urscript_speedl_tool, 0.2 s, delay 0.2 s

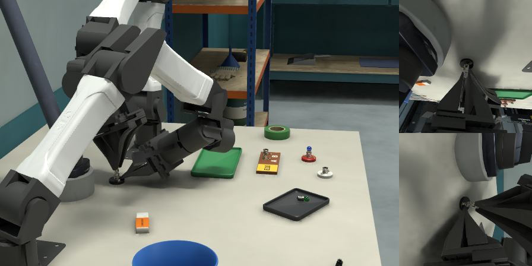R -155 502 1252, -76 55 35, -50 -83 25, 0. L -173 477 1257, 36 91 -21, 48 1 87, 10. Camera 517, 0 31 95, 100 1 0

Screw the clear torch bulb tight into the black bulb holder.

speedl(in_tool([0.001, 0.001, 0.001, 0.00, 0.00, 0.00]), a=5) # right
rq_move(255) # right
speedl(in_tool([-0.001, 0.002, 0.001, 0.84, 0.02, 1.93]), a=5) # left
rq_move(230) # left
